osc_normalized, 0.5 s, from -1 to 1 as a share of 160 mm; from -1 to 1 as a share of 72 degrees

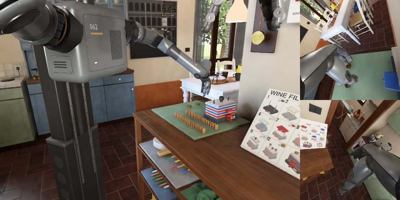R 553 -145 522, 0 0 -100, 100 0 0, 96, tips 17 -13 122, 29 106 123, 6 107 125, -18 107 121. L 357 740 133, -11 -5 -99, -4 -100 6, 46, tips 17 -15 124, 26 -78 125, 6 -78 125, -15 -79 121. Base. Camera 569 -582 499, -42 86 -30, 90 43 -3

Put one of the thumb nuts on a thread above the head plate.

[0.000, 0.000, 0.000, 0.000, 0.000, 0.000, -1.00, 0.000, 0.000, 0.000, 0.000, 0.000, 0.000, 0.000, 0.000, 0.000, 0.000, 0.000, 0.000, -0.364, 0.488, -0.351, 0.043, -0.068, 0.062, 0.03, 0.000, 0.000, 0.000, 0.000, 0.000, 0.000, 0.000, 0.000, 0.000, 0.000, 0.000, 0.000, 0.000, 0.000, 0.000]
